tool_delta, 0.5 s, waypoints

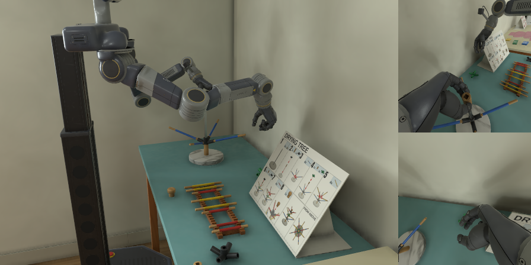R 241 460 1444, -44 77 46, 89 44 12, 18, tips 15 30 125, 24 64 126, 7 63 125, -10 40 66, -21 39 59. L 20 419 1704, -11 88 -47, -96 4 29, 18, tips 14 -29 124, 23 -62 125, 6 -61 125, -10 -43 56, -22 -42 51. Base. Camera 718, -1 32 95, 100 3 0

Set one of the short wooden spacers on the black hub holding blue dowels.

R500500500500500500501t499500500i500500500m500500500r500500500l500500500 L477502542501500500486t502492498i499503499m500505498r500500501l500500500 B500500500
